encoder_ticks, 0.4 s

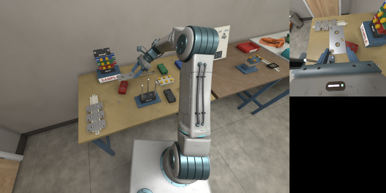R joints 0 40 14 87 39 68 61, 570 241 219, -25 66 -70, 93 36 0, 57. Torso joints 531. Base. Camera -3 153 734, 59 2 -80, 3 -100 0
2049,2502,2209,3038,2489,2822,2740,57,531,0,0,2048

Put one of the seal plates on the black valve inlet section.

2131,2501,2181,2994,2459,2924,2699,47,531,0,0,2048
